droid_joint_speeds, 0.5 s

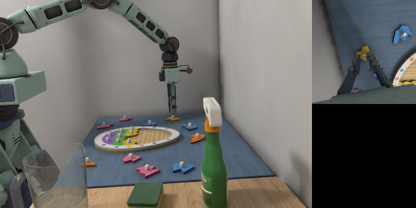R joints -21 66 7 64 -8 51 19, 606 264 53, 0 0 -100, 18 -98 0, 25. Torso joints 387. Base. Camera 542 -1088 373, -1 98 -21, 100 -1 -6

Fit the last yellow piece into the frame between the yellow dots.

[0.00, 0.07, -0.01, -0.03, 0.00, -0.04, 0.00, 1.00, 0.000, 0.000, 0.000, 0.000]
